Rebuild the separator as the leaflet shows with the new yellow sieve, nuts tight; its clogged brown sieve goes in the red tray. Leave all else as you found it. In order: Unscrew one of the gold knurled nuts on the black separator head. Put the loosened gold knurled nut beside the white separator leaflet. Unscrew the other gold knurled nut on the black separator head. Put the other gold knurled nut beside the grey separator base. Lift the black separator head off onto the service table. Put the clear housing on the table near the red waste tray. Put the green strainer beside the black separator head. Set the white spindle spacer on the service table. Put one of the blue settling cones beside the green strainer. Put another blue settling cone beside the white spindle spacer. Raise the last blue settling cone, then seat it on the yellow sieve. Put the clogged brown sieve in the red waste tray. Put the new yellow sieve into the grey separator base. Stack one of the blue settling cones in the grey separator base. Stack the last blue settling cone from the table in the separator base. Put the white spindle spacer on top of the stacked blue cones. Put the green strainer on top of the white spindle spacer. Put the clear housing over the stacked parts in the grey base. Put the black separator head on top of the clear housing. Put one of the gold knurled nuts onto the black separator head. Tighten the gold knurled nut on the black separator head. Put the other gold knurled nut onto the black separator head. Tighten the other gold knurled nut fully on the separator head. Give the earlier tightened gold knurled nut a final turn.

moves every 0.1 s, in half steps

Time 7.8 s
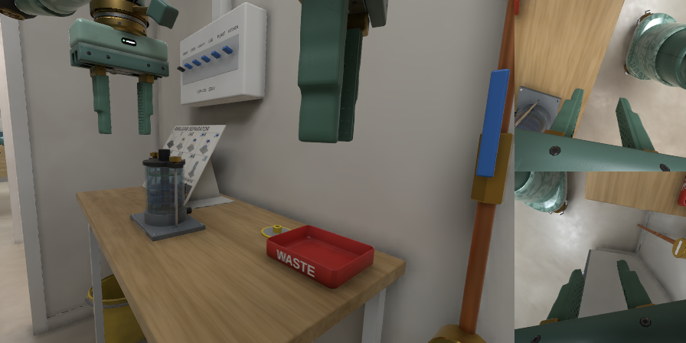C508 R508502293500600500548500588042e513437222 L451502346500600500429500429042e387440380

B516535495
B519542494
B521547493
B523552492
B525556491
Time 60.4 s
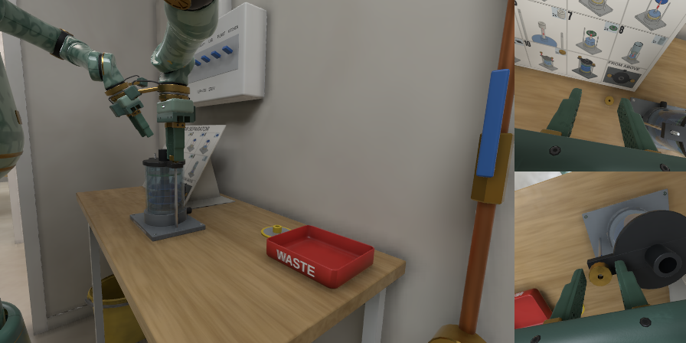C508 R452517401500600500441500581037e476451334 L413504461541585533563500422046e335431482

R500500500500600502500
R500498500500574500463
R500498498500514500500
R500500500500454500500
R500500500500410500500
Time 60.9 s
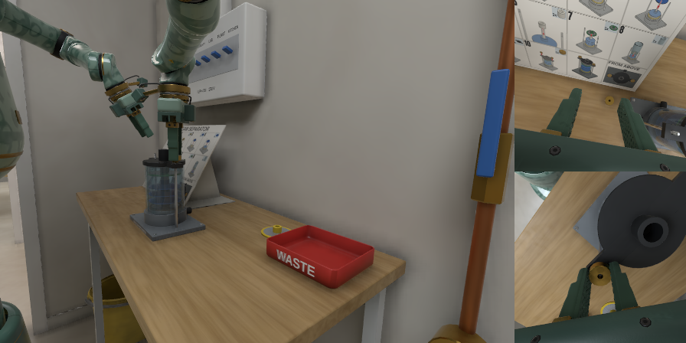C508 R452517401500600500485500599024e476449334 L413504461541585533563500422046e335431482

R500500500500388500500
R500500500500382500500e496520494
R500498500500380500500
R500498500502380500500
R500498500502380500500
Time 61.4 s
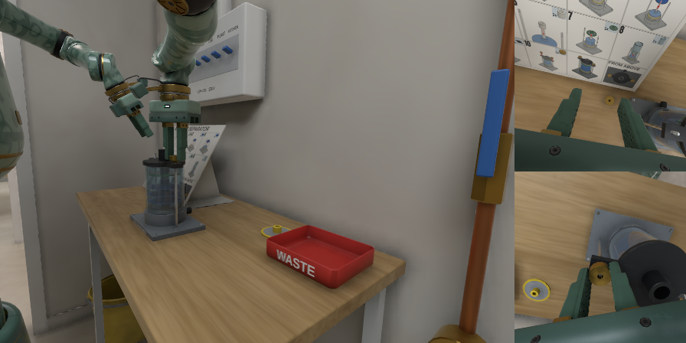C508 R452517401499600500405500533024e475454333 L413504461541585533563500422046e335432482

R500498500502380500500
R500498500502380500500
R500498500502380500500e494520496
R500498500502380500500
R500498500502380500500
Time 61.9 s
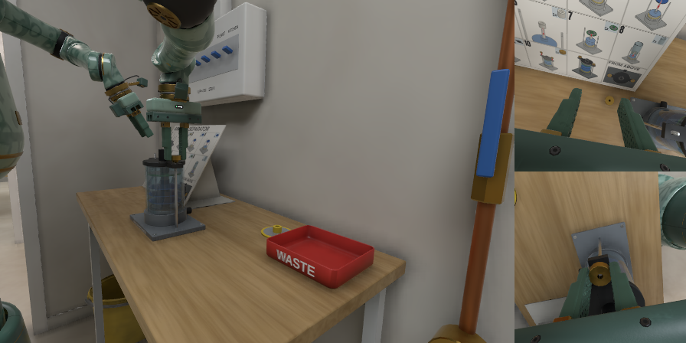C508 R452517401500600499430499429024e474458332 L413504461541585533563500422046e335432482

R500498500502380500500
R500498500502380500500
R500498500502380500500
R500498500502380500500e492520495
R500498500502380500500
